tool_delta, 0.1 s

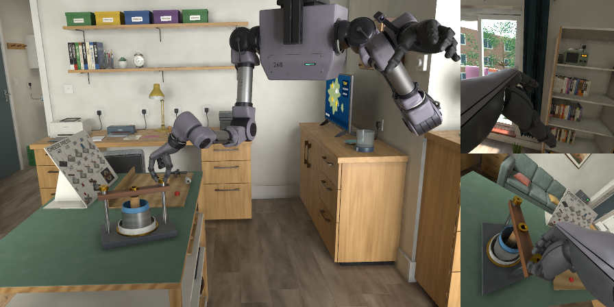R -253 411 1314, -1 100 0, -93 -1 37, 20, tips 19 32 123, 22 63 124, 5 70 125, -12 42 56, -28 40 51. L 369 8 812, -52 59 -62, -45 42 79, 96, tips 15 12 123, 26 -105 124, 5 -106 125, -16 -106 122, -40 -102 103. Base. Camera 607, -1 24 97, 100 2 0

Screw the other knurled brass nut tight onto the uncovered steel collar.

R496500501500499500499t499501500i500500499m500501500r500500500l500500500 L499501500500500500500 B500500500
